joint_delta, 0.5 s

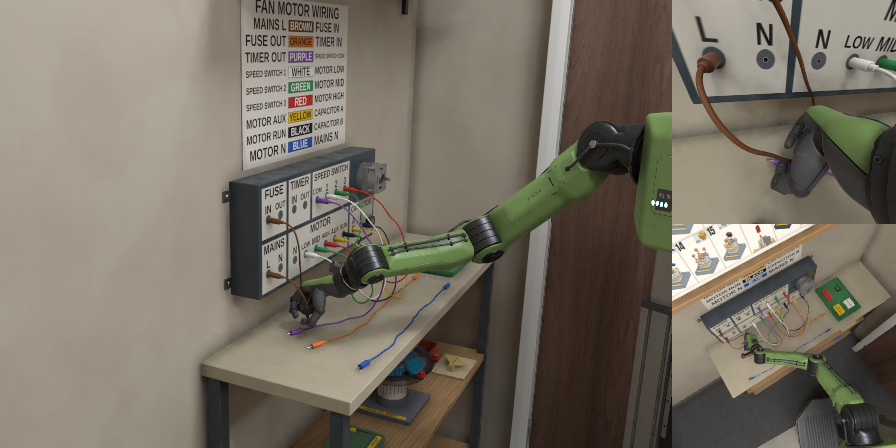R joints 12 44 71 -60 104, 519 -623 30, 49 -10 -87, -8 -99 7, 12, tips 18 28 107, 18 65 108, 6 43 74, -10 41 66. Torso joints 757. Base. Camera 1355 576 647, -60 -76 -25, -79 61 2

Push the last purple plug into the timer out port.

R503496473525499499i500500500m500500500r500500500 B500500500
